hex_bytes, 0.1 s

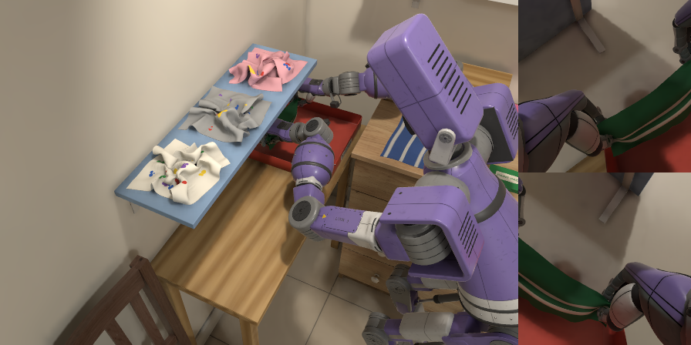R 85 1076 1320, -39 90 20, -80 -44 41, 1, tips 16 43 122, 21 60 125, 4 58 124, -13 56 122. L -10 1077 1138, -37 90 24, 75 44 -49, 0, tips 16 -43 123, 22 -58 126, 4 -57 125, -12 -53 122. Base. Camera 1168, -3 73 68, 100 4 0

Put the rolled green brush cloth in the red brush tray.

7BC85684A800800800FFF80080080080080080080080080080080080083279F84D7FE806811FFF800800800800800800800800800800800800800800800
